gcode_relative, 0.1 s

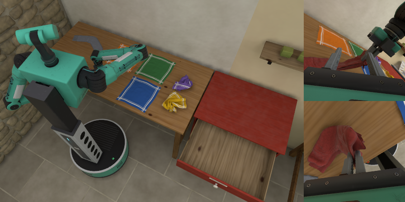R 398 -18 941, -1 1 -100, -59 -81 0, 6. L 357 108 970, 84 -54 2, -48 -73 49, 60. Base. Camera -537 -849 2385, 48 20 -85, 34 -94 -4

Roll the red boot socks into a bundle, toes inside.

T1 G91 G1 X2.6 Y6.7 Z8.1 A0.0 B0.0 C0.4 S6.6
